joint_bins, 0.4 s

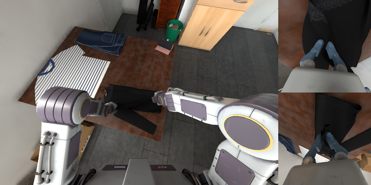R joints 141 -3 20 119 11 -2 -92, 402 -112 765, 35 9 -93, -90 -25 -36, 3. L joints 124 -11 -3 122 -12 18 -126, 364 177 665, 32 -10 -94, 68 -66 31, 6. Torso joints 312. Base. Head 0 69. Camera 216 0 1329, 36 0 -93, 0 -100 0

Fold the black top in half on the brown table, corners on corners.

128 128 127 128 128 128 127 5 128 127 129 128 128 128 129 24 128 102 204 77 128 128
